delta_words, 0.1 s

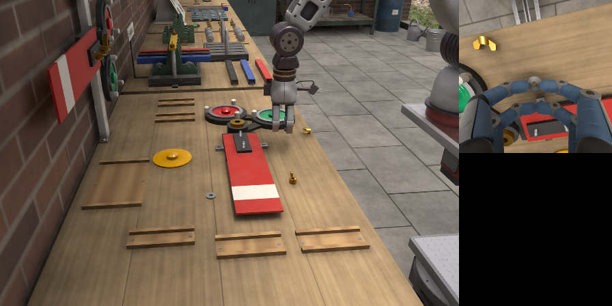R 141 473 1029, 0 100 0, -8 0 -100, 16, tips 18 -17 131, 18 15 131, -18 7 128, -18 -7 128. Base. Camera 522, 0 47 88, 100 1 0

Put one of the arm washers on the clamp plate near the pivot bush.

R left 55 up 8 away 5 tipaway 0 close 15t500508496i500489494m500497498r500503498 B500500500
